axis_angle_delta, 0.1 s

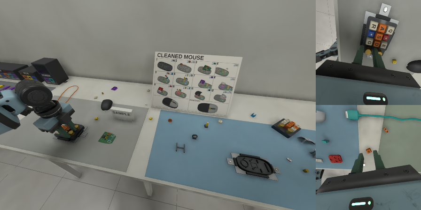R 292 -776 65, 1 1 -100, 9 -100 0, 29. L 493 382 40, -1 0 -100, 98 -18 -1, 26. Base. Head 0 43. Camera 215 0 459, 73 0 -68, 0 -100 0

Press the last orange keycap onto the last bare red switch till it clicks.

right position: -0.9 0.0 -3.5; rotation: -0.03 0.00 1.00 9.7
left position: 0.0 0.0 0.0; gripper: 2.7
head: 0.0 -0.1
